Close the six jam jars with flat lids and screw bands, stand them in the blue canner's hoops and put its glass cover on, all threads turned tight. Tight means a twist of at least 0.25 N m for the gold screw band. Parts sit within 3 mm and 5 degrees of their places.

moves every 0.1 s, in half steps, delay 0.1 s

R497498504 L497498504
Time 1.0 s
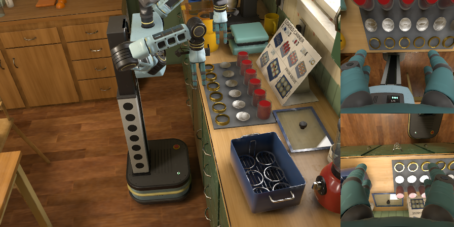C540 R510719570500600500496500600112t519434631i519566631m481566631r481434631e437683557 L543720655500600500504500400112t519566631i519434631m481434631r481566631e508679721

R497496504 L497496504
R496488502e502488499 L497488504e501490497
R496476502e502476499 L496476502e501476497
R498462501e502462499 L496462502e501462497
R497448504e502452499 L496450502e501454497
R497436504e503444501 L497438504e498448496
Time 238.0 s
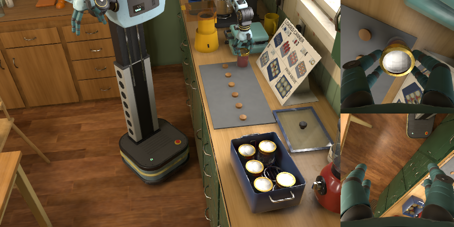C540 R397669603500600500577500564112t519434631i519566631m481566631r481434631e342634652 L581768692501600499590500543054t519535631i519465631m481464631r481535631e553686759

L500508502
L500508502502506502500
L500510502502542500500
L500510500502584500500
L500508502500616500500
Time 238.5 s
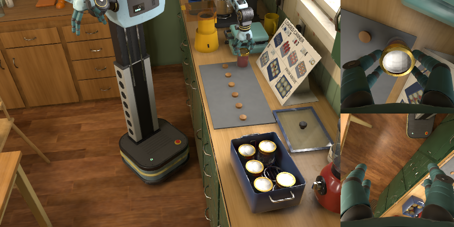C540 R397669603500600500577500564112t519434631i519566631m481566631r481434631e342634652 L581768692500600500595500532054t519535631i519465631m481464631r481535631e553686758

L500508502500628500500
L500508502500632500500
L500508502502632500500
L500508502502632500500
L500508502500632500500
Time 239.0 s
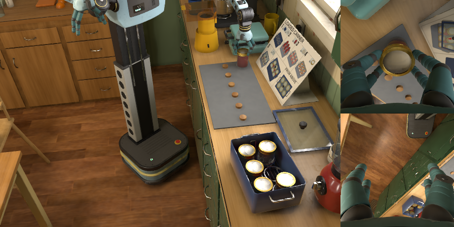C540 R397669603500600500577500564112t519434631i519566631m481566631r481434631e342634652 L581768692500600500577500436054t519535631i519465631m481465631r481535631e553687758

L500508502500632500500
L500508502500632500500
L500508502500632498500
L500508502500632500500
L500508502500632500500
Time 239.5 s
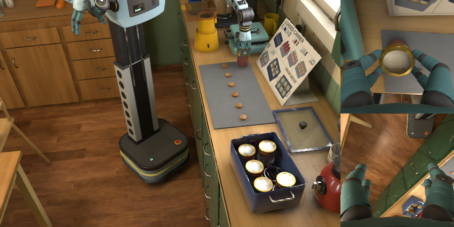C540 R397669603500600500577500564112t519434631i519566631m481566631r481434631e342634652 L581768692500600500492500400054t519535631i519465631m481465631r481535631e553687758

L500508502500632500500
L500508502500632500500
L500508502500634500500
L500508502500634500500
L500508502498632500500
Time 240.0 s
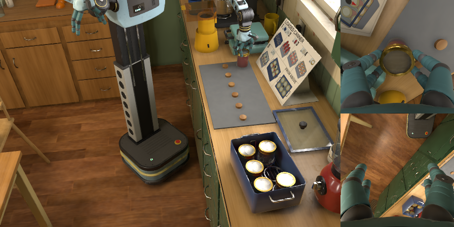C540 R397669603500600500577500564112t519434631i519566631m481566631r481434631e342634652 L581769692500600500418500442054t519535631i519465631m481465631r481535631e553687758

L500508502498632500500
L500508502500632500500
L500508502500632500500
L500508502500632500500
L500508502500632500500
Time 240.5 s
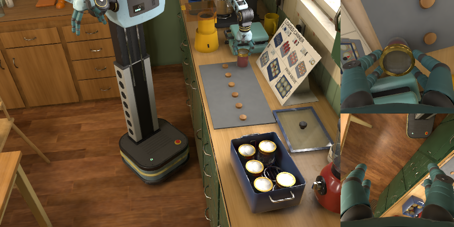C540 R397669603500600500577500564112t519434631i519566631m481566631r481434631e342634652 L581769692500600500406500534054t519535631i519465631m481465631r481535631e553687758

L500508502500626500500
L500508502500590500500
hold
L500506502i501535489m501535489r501465489
hold
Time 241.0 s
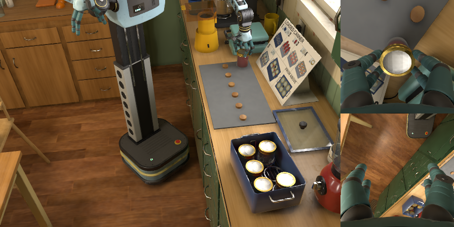C540 R397669603500600500577500564112t519434631i519566631m481566631r481434631e342634652 L581769692500600500447500585054t519535631i519465631m481465631r481535631e553687758

Li501535489m501535489r501465489
Li501535489m501535489r501465489
L500504502t499489499i501519497m501519497r501481497
L500500502500502500500t500499500i500501500m500500501r500501500
Lt500502500i500498500m500498500r500502500
L500500502t500504500i500496500m500496500r500504500
L500500502500482500500t500509500i500491500m500491500r500508500
L498498502500452500500t499510500i500491500m500491500r500509500
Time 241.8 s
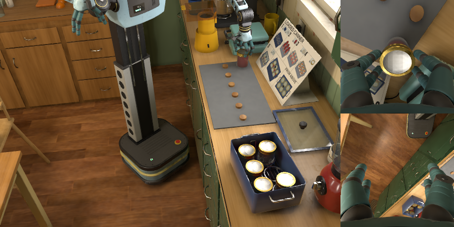C540 R398669603500600500577500564112t519434631i519566631m481566631r481434631e342634652 L581769692500600500447500585063t519540631i519460631m481460631r481540631e553687758

L498498502500416500500t499506500i500494500m500494500r500506500
L496498502500386500500i500498500m500498500
L498498502498368500500t500499500
L498498500498360500500
L498498500498358500500
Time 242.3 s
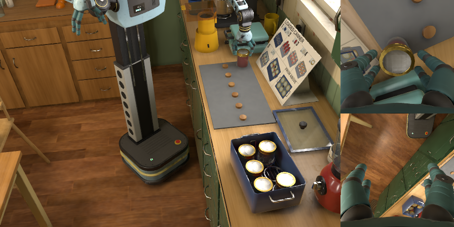C540 R398669603500600500577500564112t519434631i519566631m481566631r481434631e342634652 L581769692500600500405500532075t518546631i519455631m481454631r481545631e553687758

L498500502500356500500
L498498502500356500500e502496496
L498498502500356500500
L498498502500358500500
L498500502500358500500
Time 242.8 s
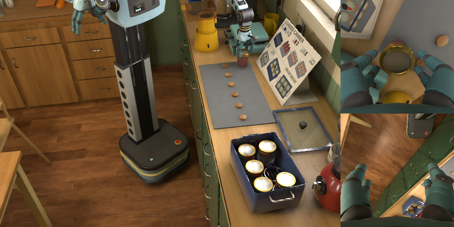C540 R398669603500600500577500564112t519434631i519566631m481566631r481434631e342634652 L581769692500600500426500433074t519545631i519455631m481454631r481545631e553687758

L500498502500358500500
L500500502500356500500
L498498500500356500500
L498498500500356500500
L498498500500358500500
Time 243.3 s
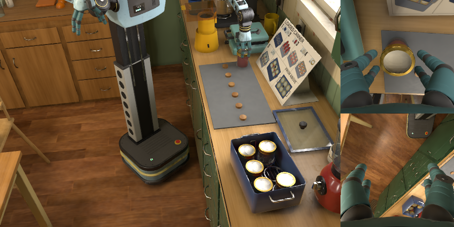C540 R398669603500600500577500564112t519434631i519566631m481566631r481434631e342634652 L581769692500600500521500402074t519545631i519455631m481454631r481545631e553688758

L498500502500358500500
L498500502500358500500
L498498502500358500500
L498498502500358500500e502498496
L500498502500358500500
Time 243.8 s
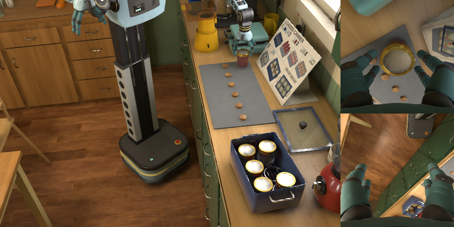C540 R398669603500600500577500564112t519434631i519566631m481566631r481434631e342634652 L581769692500600500598500480074t519545631i519455631m481454631r481545631e552689759

L500498502500370500500
L500498502500392500500
L498498502500424502500
hold
L498500500500484500500
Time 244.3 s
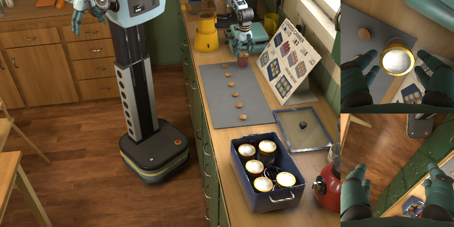C540 R398669603500600500577500564112t519434631i519566631m481566631r481434631e342634652 L581769692500600500588500548074t519545631i519455631m481454631r481545631e552689759

hold
hold
hold
Lt500493500i500506500m500506500r500494500
Lt500487500i500512500m500512500r500487500
Lt500487500i500512500
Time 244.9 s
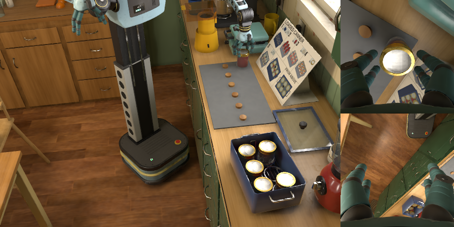C540 R398669603500600500577500564112t519434631i519566631m481566631r481434631e342634652 L581769692500600500586500551069t519542631i519457631m481457631r481543631e552689759

Lt500495500i500511500m500511500r500489500
L498498502t500496500i500507500m500506500r500494500
Lt500486498i500521497m500520497r500480497
Lt500477495i500534491m500533491r500467491
Lt500475494i500537489m500536489r500464489
L498498502500506500500
L498500502500540500500
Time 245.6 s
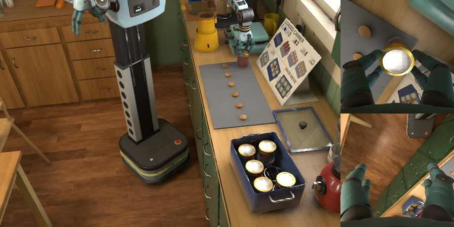C540 R398669603500600500577500564112t519434631i519566631m481566631r481434631e342634652 L581769692500600500586500551055t519535631i519463631m481464631r481535631e552689759

L498502502500578500500i500537488
L498504502500608500500
L498506502500620500500
L498510502500624500500
L498512502500624500500
